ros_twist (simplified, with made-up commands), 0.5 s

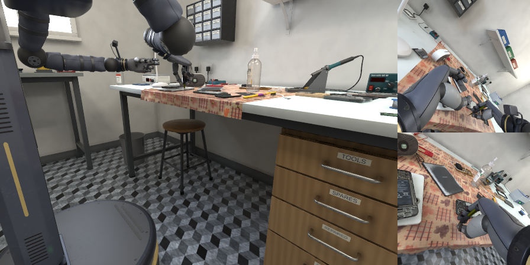R 502 20 809, 17 4 -98, 93 -35 15, 5, tips 16 35 124, 25 55 127, 6 55 125, -10 42 58, -21 41 53. L 470 230 905, 29 -96 0, -96 -29 0, 35, tips 15 -22 124, 24 -72 125, 6 -72 125, -10 -40 66, -22 -39 59. Base. Camera -69 -724 856, 63 72 -29, 75 -66 0

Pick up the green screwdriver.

right_twist: {linear: {x: 0.000, y: 0.000, z: 0.000}, angular: {x: 0.00, y: 0.00, z: 0.00}}
right_gripper: {position: 0.014}
right_thumb: {thumb_x: 0.000, thumb_y: -0.008, thumb_z: 0.000}
right_index: {index_x: -0.001, index_y: 0.013, index_z: -0.001}
right_middle: {middle_x: 0.000, middle_y: 0.011, middle_z: -0.001}
right_ring: {ring_x: 0.000, ring_y: -0.002, ring_z: 0.003}
right_little: {little_x: 0.000, little_y: -0.001, little_z: 0.002}
left_twist: {linear: {x: 0.000, y: 0.000, z: 0.000}, angular: {x: 0.00, y: 0.00, z: 0.00}}
left_gripper: {position: 0.035}
left_thumb: {thumb_x: 0.000, thumb_y: 0.000, thumb_z: 0.000}
left_index: {index_x: 0.000, index_y: 0.000, index_z: 0.000}
left_middle: {middle_x: 0.000, middle_y: 0.000, middle_z: 0.000}
left_ring: {ring_x: 0.000, ring_y: 0.000, ring_z: 0.000}
left_little: {little_x: 0.000, little_y: 0.000, little_z: 0.000}
cmd_vel: {linear: {x: 0.000, y: 0.000}, angular: {z: 0.000}}
